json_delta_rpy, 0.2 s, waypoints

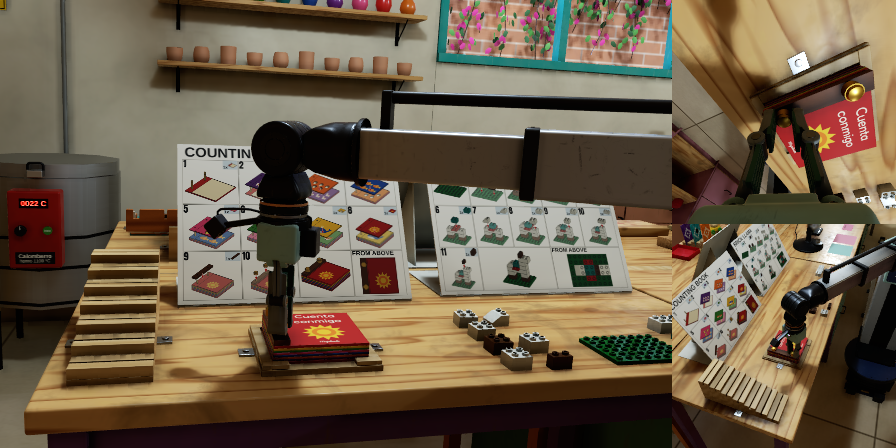R 740 -407 923, 0 0 -100, -38 -92 0, 19. Camera 870 413 1202, -23 -96 -17, -97 23 5

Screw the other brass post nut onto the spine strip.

{"arm": {"position": {"x": -0.9, "y": -0.4, "z": -1.0}, "rotation": {"roll": 0.0, "pitch": 0.0, "yaw": 0.5}, "grip": 0.30}}
